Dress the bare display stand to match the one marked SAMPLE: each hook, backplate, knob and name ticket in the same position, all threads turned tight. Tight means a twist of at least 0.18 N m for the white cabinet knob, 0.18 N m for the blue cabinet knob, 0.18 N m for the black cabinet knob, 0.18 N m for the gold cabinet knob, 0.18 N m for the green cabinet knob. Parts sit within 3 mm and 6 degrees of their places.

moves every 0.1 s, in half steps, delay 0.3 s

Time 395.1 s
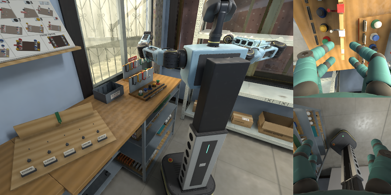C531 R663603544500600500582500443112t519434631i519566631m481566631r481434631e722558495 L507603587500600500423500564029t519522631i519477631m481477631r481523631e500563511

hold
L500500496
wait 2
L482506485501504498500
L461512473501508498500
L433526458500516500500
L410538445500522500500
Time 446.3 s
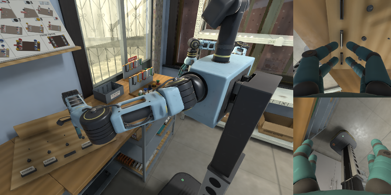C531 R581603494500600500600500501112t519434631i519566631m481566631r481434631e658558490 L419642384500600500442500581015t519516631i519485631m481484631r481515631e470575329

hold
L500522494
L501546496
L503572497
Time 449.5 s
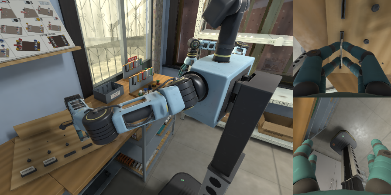C531 R582603495500600500600500501112t519434631i519566631m481566631r481434631e658558490 L420647386500600500435499576000t519506631i519492631m481492631r481507631e470577329

L516490572500406500500
L514492559500422500500
L512494543502440501500
L508496524502464501500
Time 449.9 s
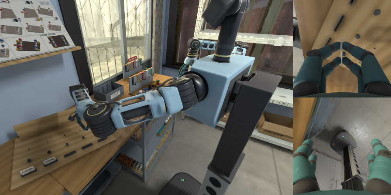C531 R582603495500600500600500501112t519434631i519566631m481566631r481434631e658558490 L422640399500600499405500530000t519506631i519492631m481492631r481507631e468578337

hold
hold
hold
hold
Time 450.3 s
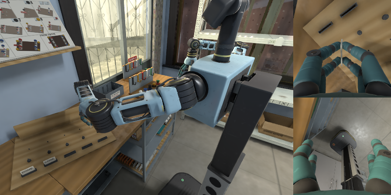C531 R582603495500600500600500501112t519434631i519566631m481566631r481434631e658558490 L424640407500600500400500496000t519506631i519492631m481492631r481507631e467579343

B501496494
B503490483
B505482471
B506475459
B508468449
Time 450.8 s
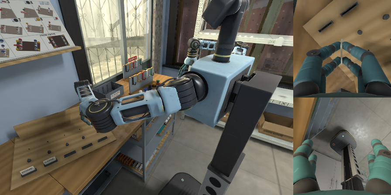C531 R582603495500600500600500501112t519434631i519566631m481566631r481434631e659558490 L424640408500600500400500496000t519506631i519492631m481492631r481507631e468579345

B509463440
B509459434
B510456428
B510454425
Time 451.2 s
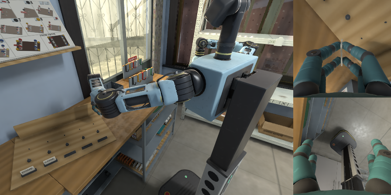C531 R602603504500600500599500489112t519434631i519566631m481566631r481434631e677558490 L434640436500600500400500508000t519506631i519492631m481492631r481507631e470579368

B510453423
B510453424
B510455426
B510458431
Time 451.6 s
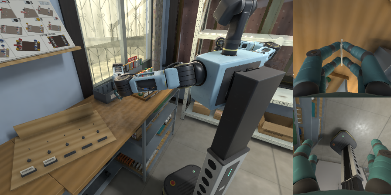C531 R639603514500600500595500468112t519434631i519566631m481566631r481434631e710558484 L461640483500600500404500529000t519506631i519492631m481492631r481507631e481579409

B509462438
B508467447
B506473456
B505480467
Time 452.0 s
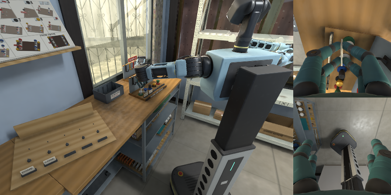C531 R680604516499600500585500448112t519434631i519566631m481566631r481434631e741558471 L499640526500600500413500550000t519506631i519492631m481492631r481507631e502579448

B504487479
B502494491
hold
hold
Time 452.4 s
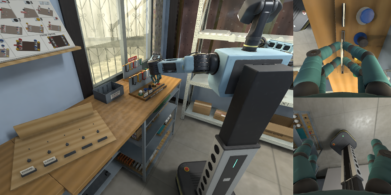C531 R705604512499600500577500437112t519434631i519566631m481566631r481434631e759558459 L527639547499600500421500561000t519506631i519492631m481492631r481507631e519579470

hold
hold
hold
hold
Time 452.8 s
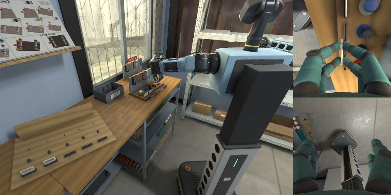C531 R707603512500600500576500435112t519434631i519566631m481566631r481434631e761558458 L530640549500600500422500562000t519506631i519492631m481492631r481507631e521579472

hold
hold
L490510492
L482522487i499514494m499512495r499489495
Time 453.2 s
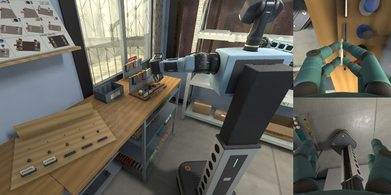C531 R707603512500600500576500435112t519434631i519566631m481566631r481434631e761558458 L530640549500600500422500562000t519506631i519492631m481492631r481507631e521579472

L472538483
L469548480
L476550485
L485544488
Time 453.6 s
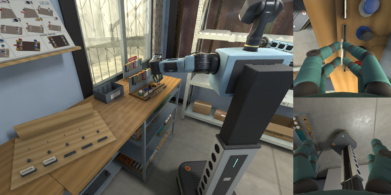C531 R707603512500600500576500435112t519434631i519566631m481566631r481434631e761558458 L529641548500600500422500562000t519506631i519492631m481492631r481507631e521580472

L494528493
hold
hold
hold
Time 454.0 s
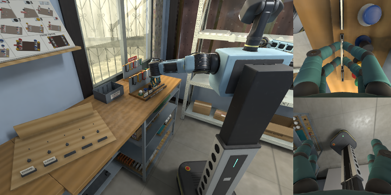C531 R707603512500600500576500435112t519434631i519566631m481566631r481434631e761558458 L524650545500600500422500562000t519506631i519492631m481493631r481507631e521582470

L501504498i499514493m499512494r499489495
L501510498
L501516498
L501516498
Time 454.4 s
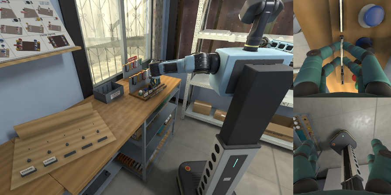C531 R707603512500600500576500435112t519434631i519566631m481566631r481434631e761558458 L524652545500600500422500562000t519506631i519492631m481493631r481507631e521583470

L501516498
L501516496i499514494m499511495r499489495
Li499514494m499511495r499489495
L501504498i499514494m499511495r499489495
